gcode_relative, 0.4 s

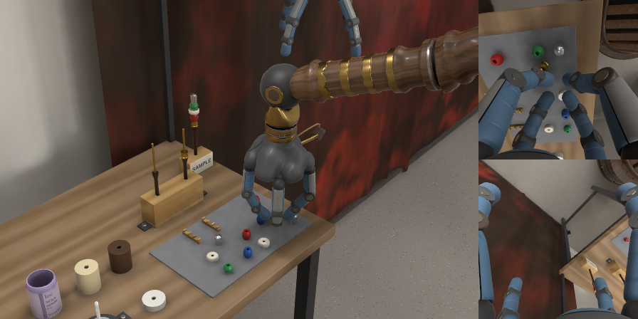R 659 -231 278, 0 0 -100, 0 100 0, 195, tips 0 -110 179, 109 0 179, 0 109 179, -109 0 179. L 457 105 54, 0 0 -100, -73 -68 0, 25, tips 0 22 179, 22 0 178, 0 -22 179, -22 0 179. Camera -237 864 852, 61 -57 -55, -68 -73 0

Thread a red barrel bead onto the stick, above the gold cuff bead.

T1 G91 G1 X0.1 Y-0.2 Z-0.1
T2 G91 G1 X55.2 Y-21.0 Z14.0 A0.0 B0.0 C0.0 S26.7
T2 M100 (index) 2.2 0.0 0.2
T2 M100 (middle) 0.0 -1.2 0.2
T2 M100 (ring) -1.9 0.0 0.0
